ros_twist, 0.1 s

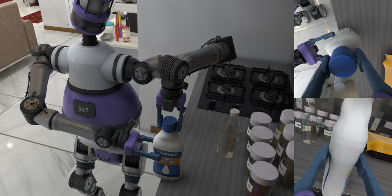R 324 408 121, -5 100 -7, 100 5 0, 59. L 322 441 248, 0 0 -100, 1 100 0, 48. Camera 969 578 787, -79 -27 -55, -32 95 0

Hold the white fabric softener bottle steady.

right_twist: {linear: {x: 0.000, y: 0.000, z: 0.000}, angular: {x: 0.00, y: 0.00, z: 0.00}}
right_gripper: {position: 0.050}
left_twist: {linear: {x: 0.000, y: 0.000, z: 0.000}, angular: {x: 0.00, y: 0.00, z: 0.00}}
left_gripper: {position: 0.038}
